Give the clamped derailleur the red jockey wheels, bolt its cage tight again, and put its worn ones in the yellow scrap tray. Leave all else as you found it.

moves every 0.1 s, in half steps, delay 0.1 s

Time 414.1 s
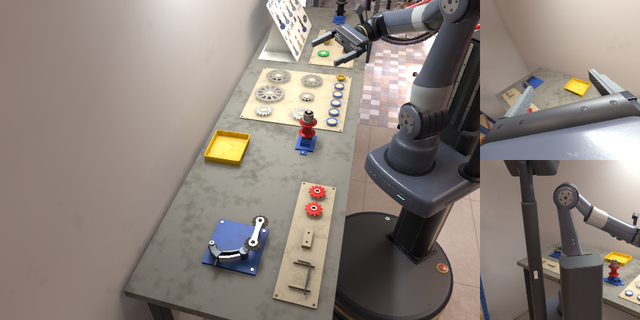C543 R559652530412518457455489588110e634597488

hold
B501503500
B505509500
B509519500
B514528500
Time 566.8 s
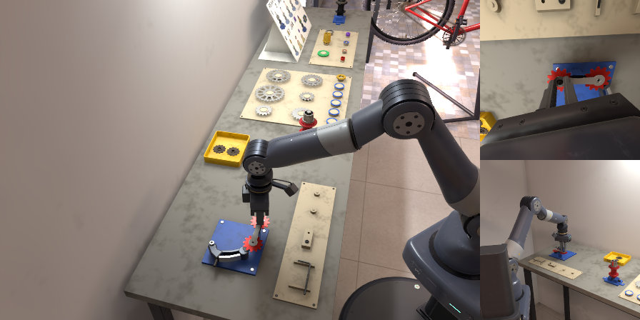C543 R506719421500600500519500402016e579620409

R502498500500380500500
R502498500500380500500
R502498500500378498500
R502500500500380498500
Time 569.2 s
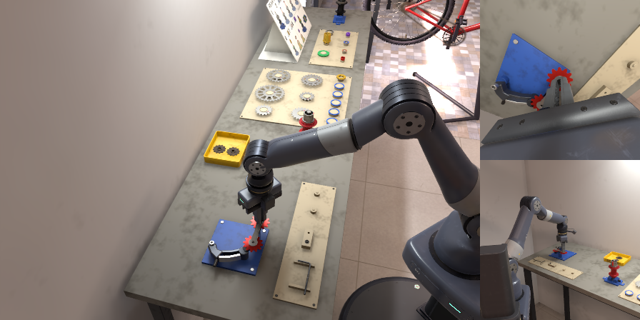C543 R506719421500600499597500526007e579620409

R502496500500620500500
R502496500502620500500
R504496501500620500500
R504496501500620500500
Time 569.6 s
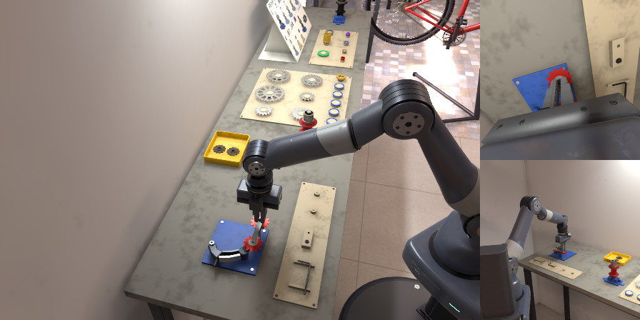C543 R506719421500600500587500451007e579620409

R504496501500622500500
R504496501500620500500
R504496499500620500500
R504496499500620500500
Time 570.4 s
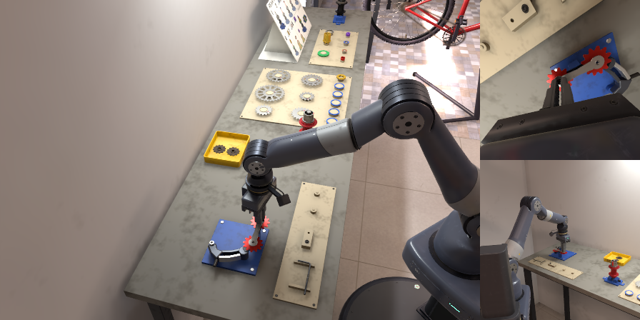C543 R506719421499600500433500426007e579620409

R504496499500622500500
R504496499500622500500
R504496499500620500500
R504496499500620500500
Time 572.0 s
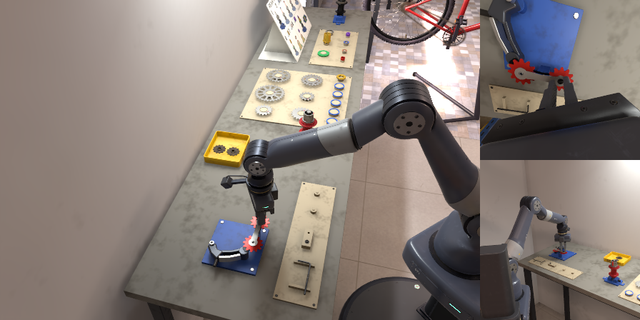C543 R506719420500600500458500591016e579620409

R502500500500382498500
R502500500498380498500
R500500500498380500500
R500498500500380500500
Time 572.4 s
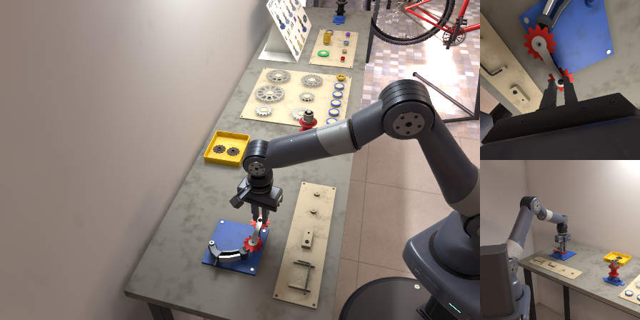C543 R506719421500600500403500524016e579620409

R502498500500380500500
R502498500498380500500
R502498500498382500500
R502498500500378500500
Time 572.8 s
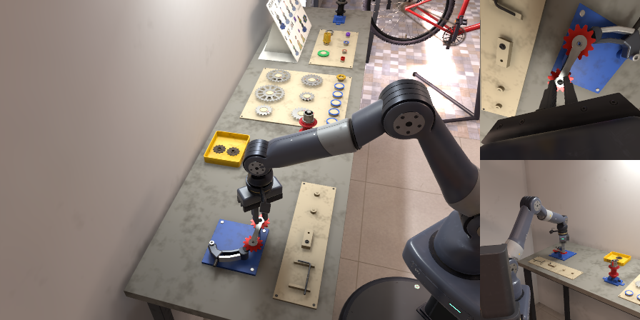C543 R506719421500600499420500440016e579620409

R502498500500380500500
R502500500500380500500
R502500500500380500500
R502498500500378498500
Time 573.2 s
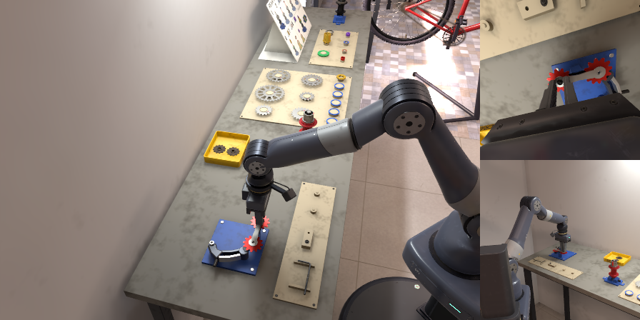C543 R506719421500600500497500400016e579620409

R500498500500380498500
R500500500500380500500
R502498500498378500500
R502498500498380500500
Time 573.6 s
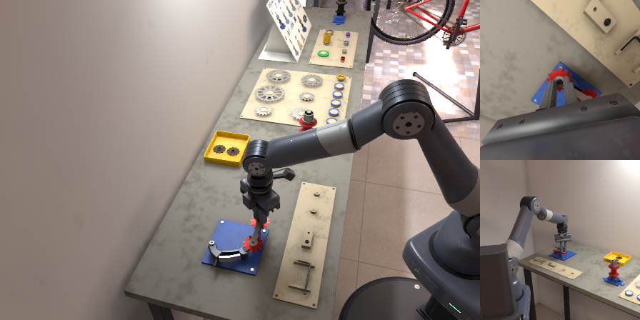C543 R506719421500600500583500444016e579620409

R502498500500388500484
R502500500500428500500
R502498498500474500500
hold
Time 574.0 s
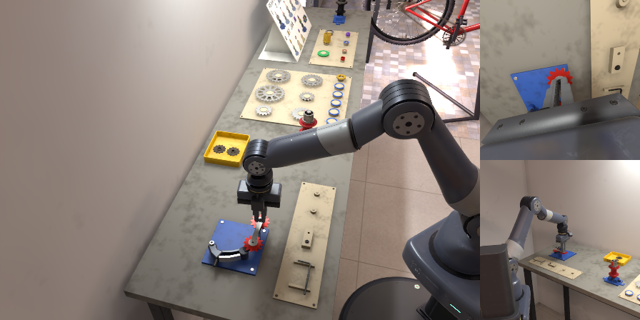C543 R506719421500600500599500484007e579620409

hold
hold
R502500498500550500500
R502500498500600500500
R502500498500620500500
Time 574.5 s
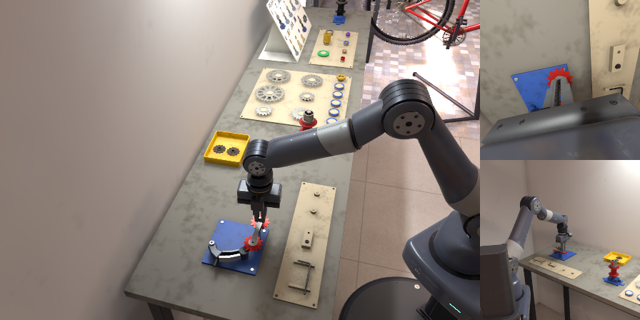C543 R506719421500600500592500461007e579620409

R502500498500622500500
R504498499500620500500
R504498499500618500500
R504498499500620500500
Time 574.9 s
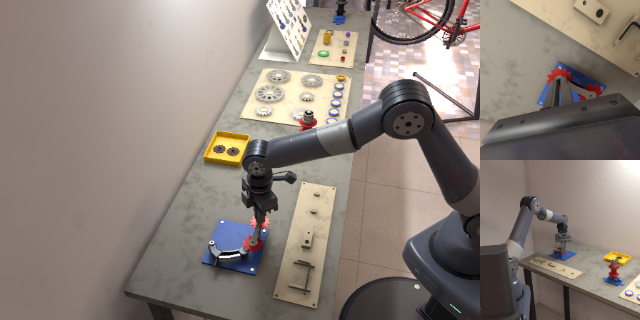C543 R506719421500600500527500404006e579620409

R504498499500622500500
R502498498500622500500
R502498498500622502500
R500498500502622502500
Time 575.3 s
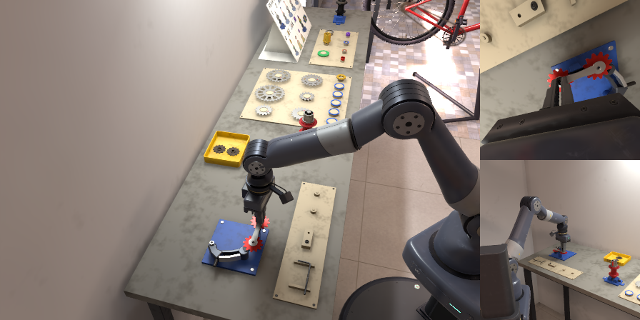C543 R506719421500600500441500419007e579620409

R502498500502620500500
R502498500500620500500
R502500500500622502500
R502500502500622500500
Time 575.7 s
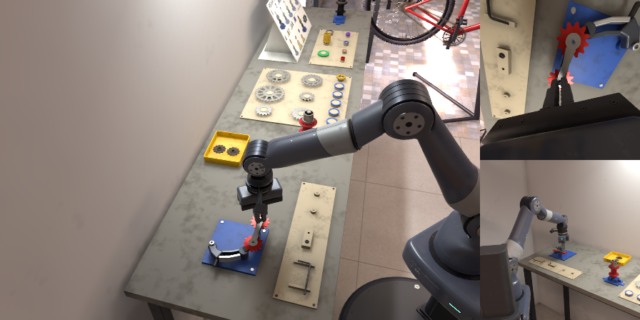C543 R506719420499600500400499506007e579620409

R504500501500622500500
R504498501502622500500
R504498499502620500500
R504498499500622500500
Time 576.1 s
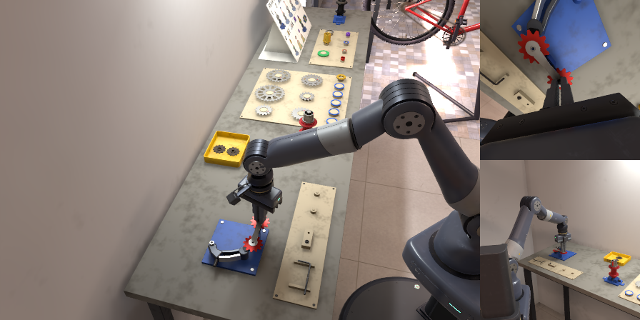C543 R506719421500600500434500575007e579620409

R504500499500612500500
R502500498500572500500
R502500498500526500500
hold
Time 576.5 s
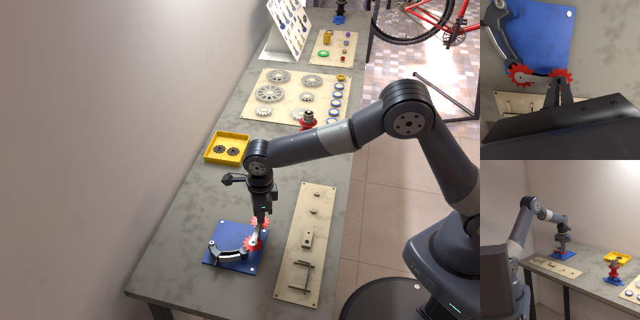C543 R506719421500600500493500600006e579620409

hold
R502500498500500500510
hold
R500498500
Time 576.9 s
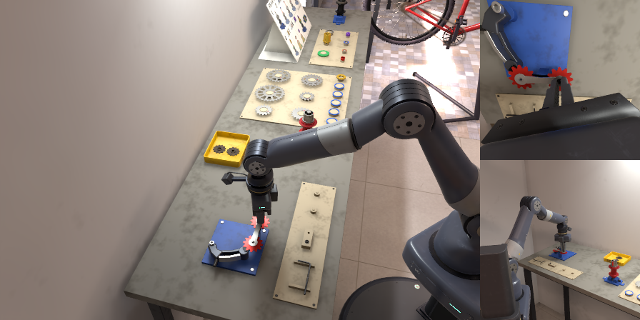C543 R506719420500600500493500600016e579620409

hold
R502496500500496500500
R506484499500484500500
R510472497500466500500
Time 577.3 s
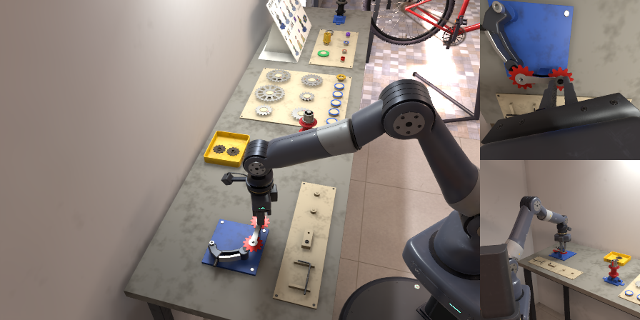C543 R506718420500600500488500599016e580620409

R517478494500436500500
R523492493498406500500
R525500491498392500500
R528502490500388500500
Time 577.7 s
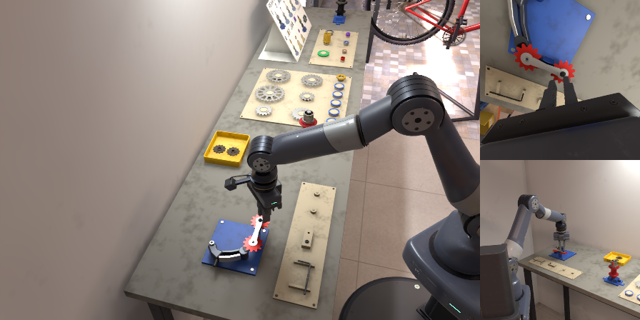C543 R511715419500600500432500574016e584617408

R528502490500388500500
R528502490500388500500
R528502490500386498500
R530502490500386498500
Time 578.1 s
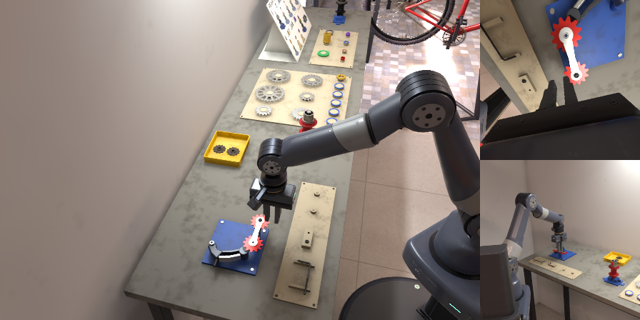C543 R516716417500600500400500500016e588614406

R527502492498386500500
R527502492498388500500
R528502490500386498500
R528502490500388500500
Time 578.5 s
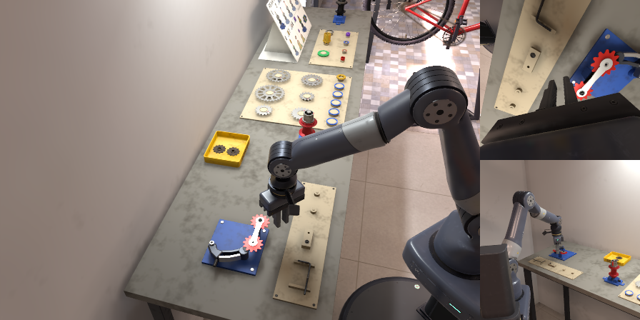C543 R522717415500600500434500425016e591611405

R528502490498388500500
R527502492500388500500
R527502492500388498500
R527502492500388498500
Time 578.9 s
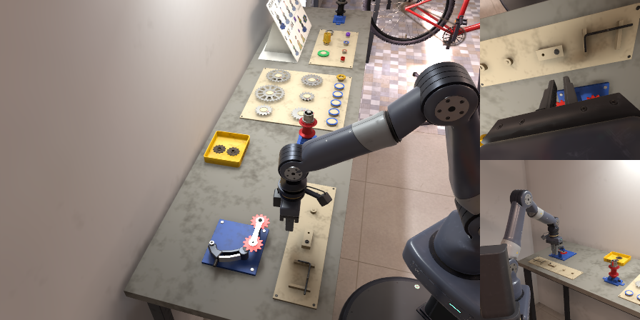C543 R527717413499600500502500400016e595609404

R530510490500388500500
R532520488500392500500
R530524488500402498500
R528526490498414498500
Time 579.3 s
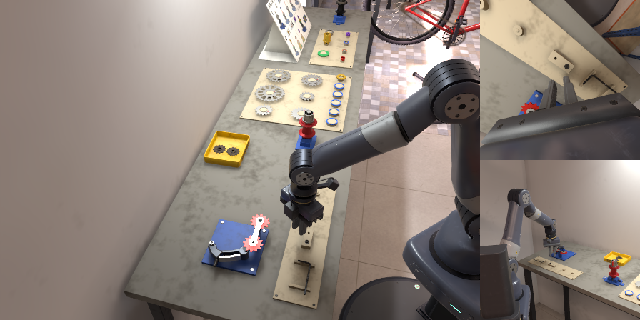C543 R534721410500600500579500439016e597607403

R523524493498434500500
R517518496500454500500
R508508497500476500500
hold
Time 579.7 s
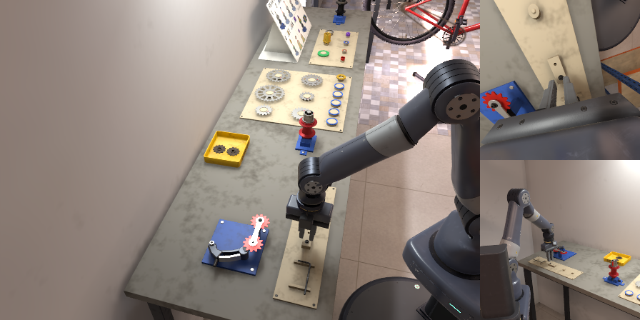C543 R538725409500600500595500470016e597608403

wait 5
R500500500
hold
hold
hold
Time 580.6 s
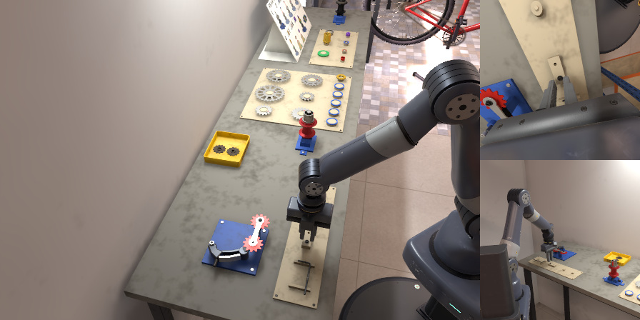C543 R538725409500600500596500471016e597608403

R502502500
hold
R502506502
R502508502
R502510500
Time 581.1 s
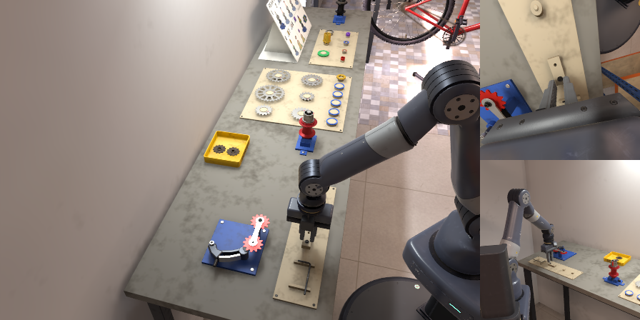C543 R538726409500600500596500471016e596608403

R502510500
R502510500
R500510500
R500510500
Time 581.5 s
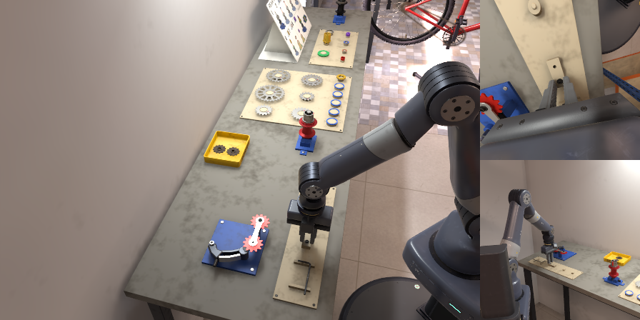C543 R538729409500600500596500471016e595609404

R500510500
R502508500
R500500500
hold
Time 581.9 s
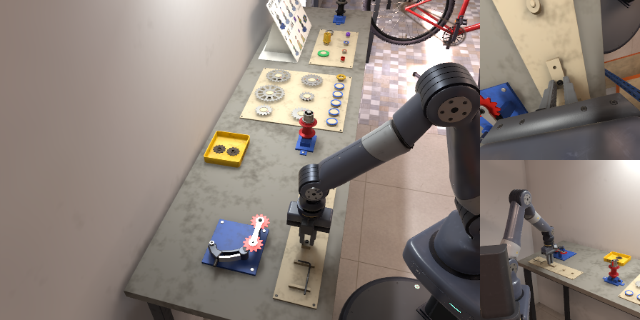C543 R538730409500600500596500471016e594609404

hold
R502500500
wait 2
R502498500
R502496500500500500484
hold
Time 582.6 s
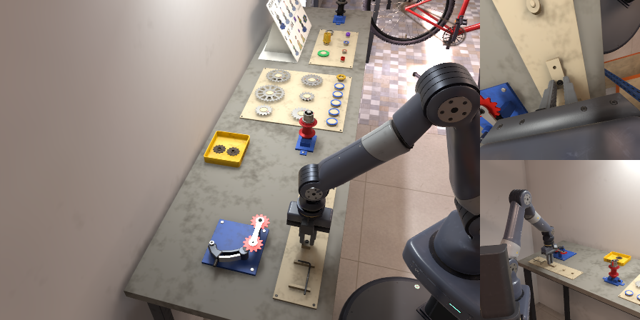C543 R538730409500600500596500471011e594609404

hold
hold
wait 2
R500494500
R500486500500498500500
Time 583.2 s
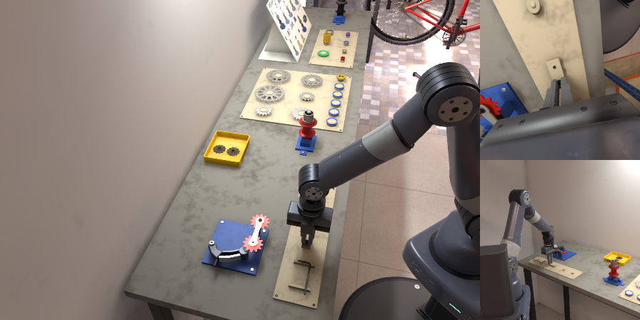C543 R538729409500600500596500471007e595609404

R498468500500496500500
R492452499500486500500
R471448494500452500500
R449452491500418500500
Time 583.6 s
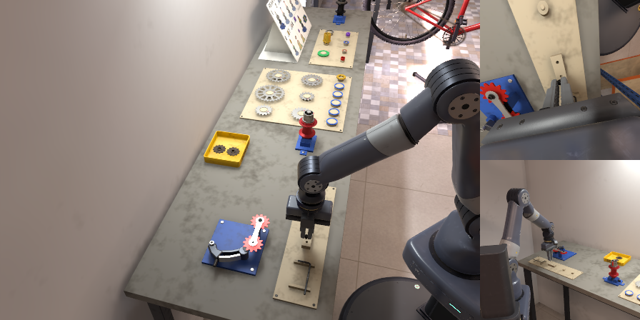C543 R535720409500600500599500488007e598607403

R433456489500400500500
R427462488500396500500
R421476485500396500500
R416490482500398500500
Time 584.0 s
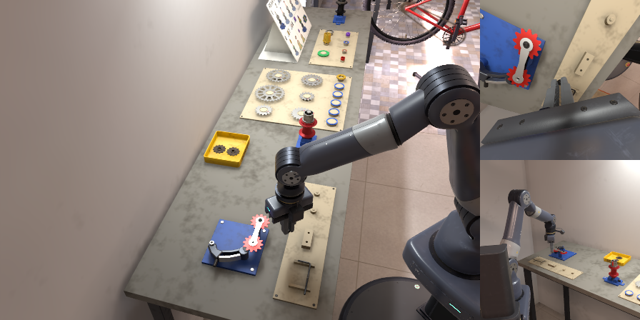C543 R517712405500600500574500567007e591611402

R422498483500408500500
R433500487500422500500
R449498491498442500500
R463500493498458502500
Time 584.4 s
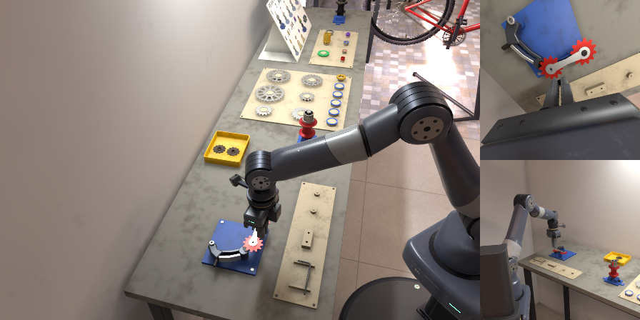C543 R504712403501600500535500594007e580619401

R482500496500478502500
hold
R502498500
hold
hold
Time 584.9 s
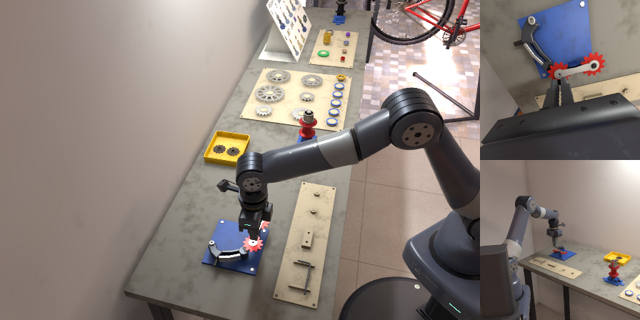C543 R502712402500600500525500597007e579620400

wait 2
R500500502
R498504502
R495506503
R494506503
R498508502
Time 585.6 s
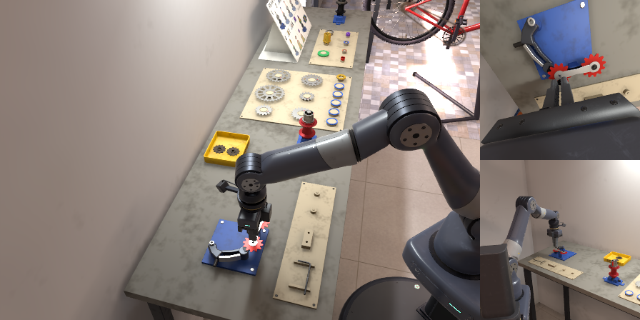C543 R501714403500600500525500597007e578621401

R500510500
R502510500
R502508500
R502508500
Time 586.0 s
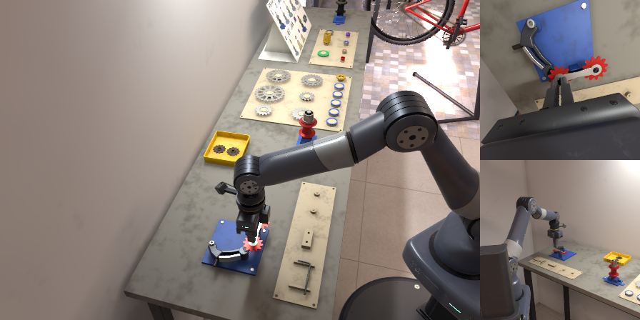C543 R500716403500600500525500597007e577622401

R502508500
R502510500
R502508500
R502508500
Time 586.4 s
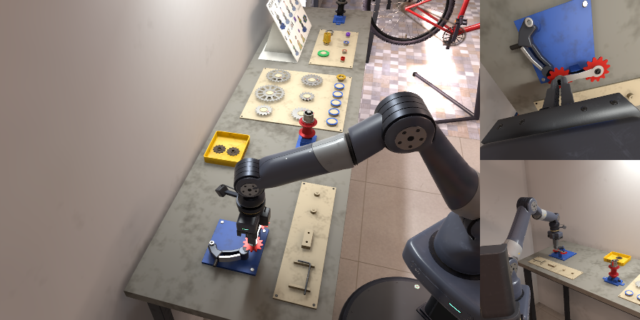C543 R500718403500600500525500597007e576623401

R502508500
R502498500
hold
hold
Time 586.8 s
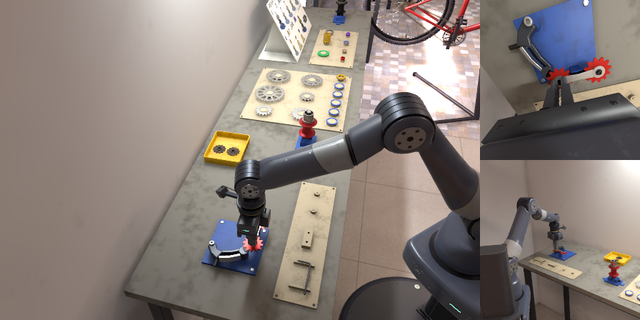C543 R500718402500600500525500597007e576623401

hold
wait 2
R500498500500550500500
R500498500500600500500
R500498500500618502500
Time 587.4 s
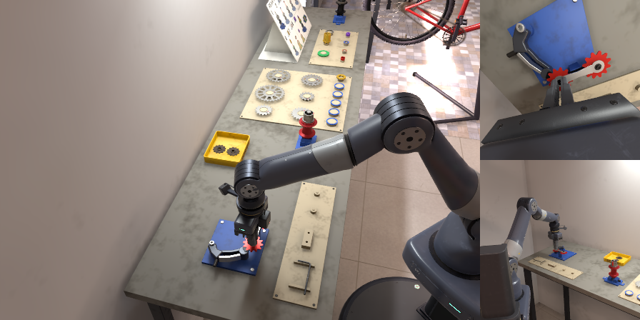C543 R501718403500600500567500574007e576623401

R500498500502620502500
R500500500502618500500
R500500500500620500500
R500500500500620502500
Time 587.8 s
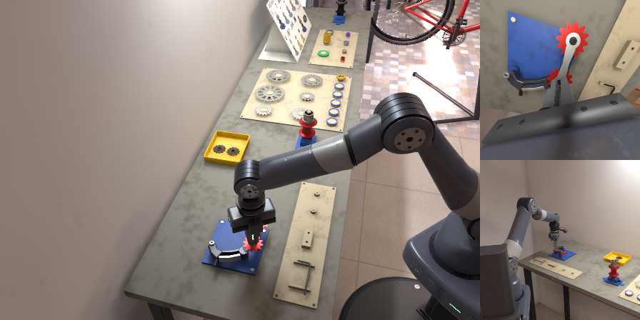C543 R501718403500600500600500506007e576623401

R500500500502620502500
R500500500502622502500
R500500500500618502500
R500500500500620502500
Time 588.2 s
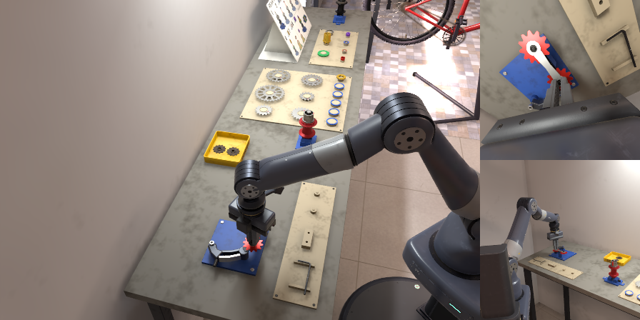C543 R501718403500600500568500427007e576623401

R500500500500622502500
R500500500500622502500
R500500500500620502500
R500500500502620500500
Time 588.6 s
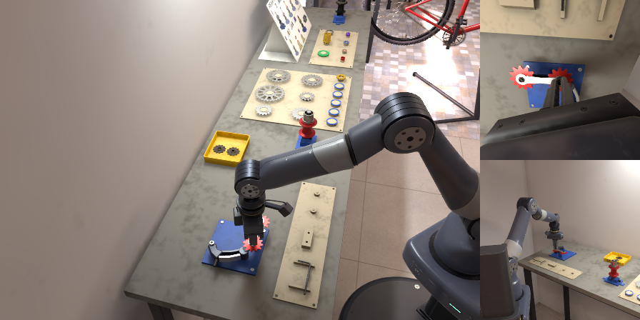C543 R501718402500600500474500404007e576623401

R500500502502620500500
R500500502500620502500
R500500502500620502500
R500500502502620502500
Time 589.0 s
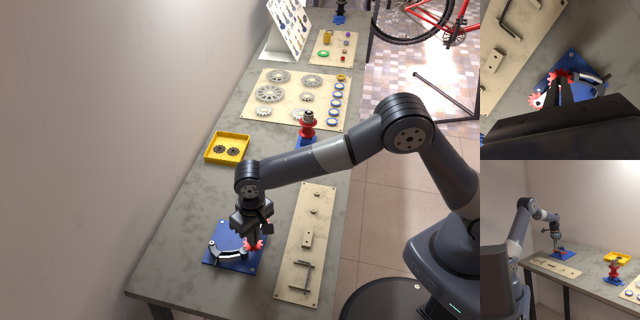C543 R501718402500600499408500460007e576623401

R500500502502622502500
R500500502502620502500
R500500502500620500500
R500500502500622500500
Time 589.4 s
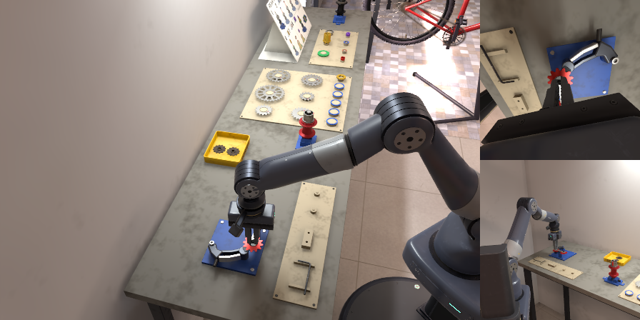C543 R501718402500600500407500536007e576623401

R500500502502622502500
R500500502502620502500
R500500502502610500510
R500500502502570500509
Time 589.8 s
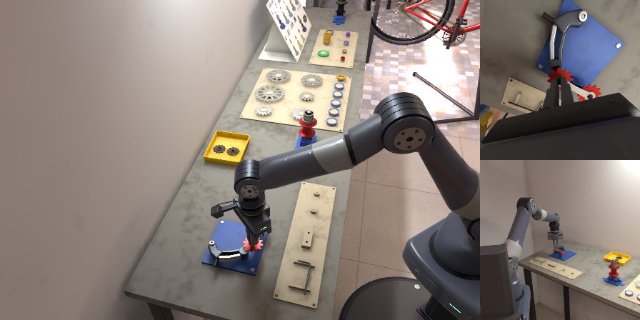C543 R500718403500600500475500597014e576623401

R502500500500526500500
hold
R502498500500492502500
R502498500500450500500
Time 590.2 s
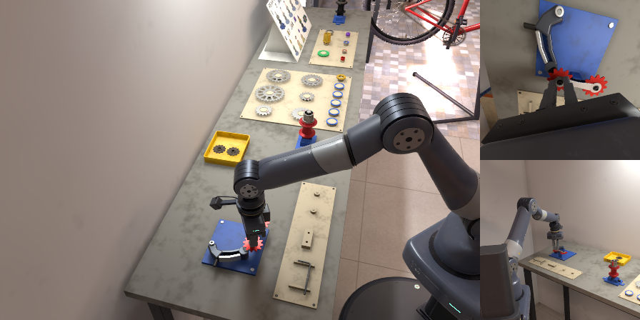C543 R500719403500600500473500596016e576623401

R502498500500404500500
R502500500500384500500
R502498500500380500500
R502498500500380500500
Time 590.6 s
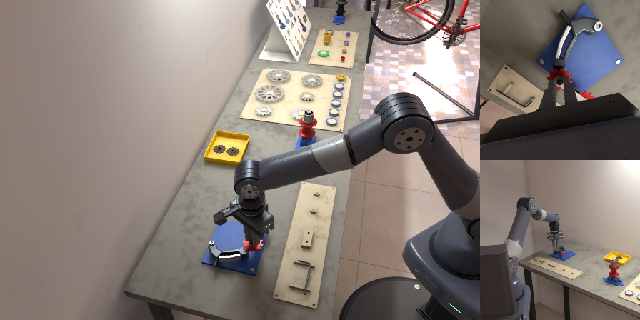C543 R500719402500600500415500553016e576623401

R502498500498380500500
R502500500498380498500
R502500500500380498500
R502498500500380500500
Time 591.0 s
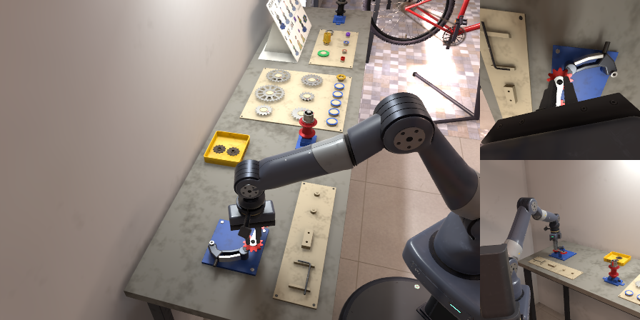C543 R501719402500600500410500457016e576623401

R502498500500378500500
R502498502500380500500
R502500500498380500500
R502498500498380498500
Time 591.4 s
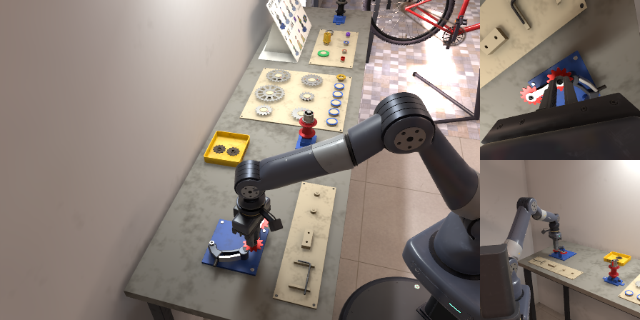C543 R501719402500600500477499403016e576623401

R502498500500380498500
R502498500500380500500
R502500500500378500500
R502500500500378500500
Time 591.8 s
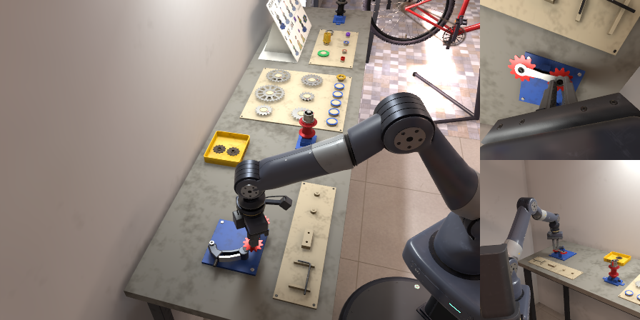C543 R501719402500600500553500415016e576623401

R502498500500380500500
R502498500498380500500
R502498500498382498500
R502500500500380498500
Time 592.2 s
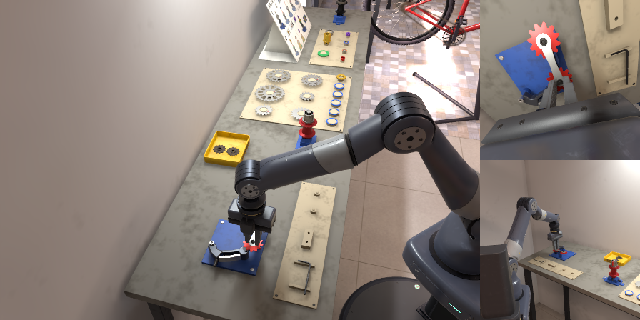C543 R501719402500600499599500488016e576623401

R500498500500380500500
R502498500500380500500
R502498500500382500500
R502498500498378500500
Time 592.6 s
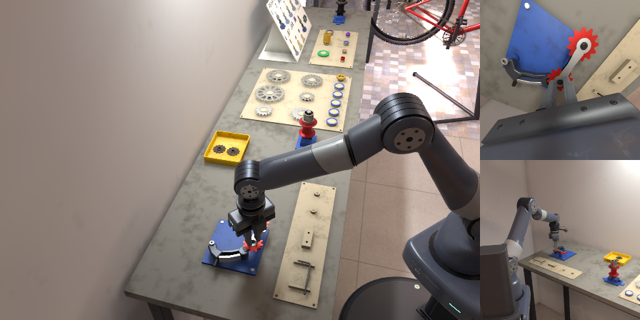C543 R501719402500600500563500578016e576623401

R502498500498388500484
R502500502500430500500
hold
R502500500500496500500
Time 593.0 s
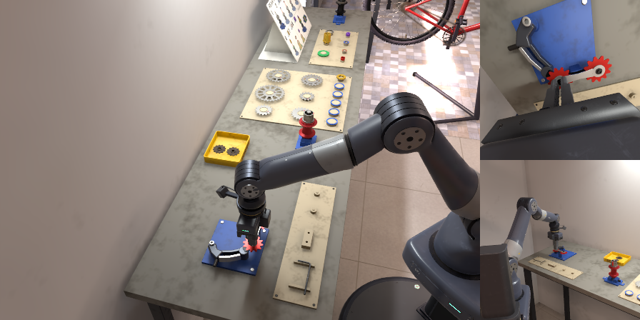C543 R501718402500600500525500597006e576623401

hold
hold
R502500500500550500500
R502500500500600502500
R502500500500618502500
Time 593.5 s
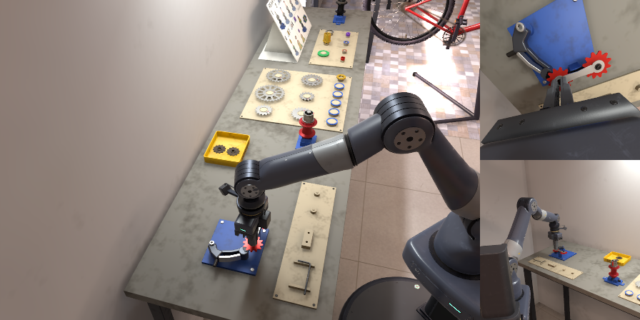C543 R501718402499600500566501575006e576623401

R502500500500618500500
R502500500500620500500
R502500500500620500500
R502500500502620500500
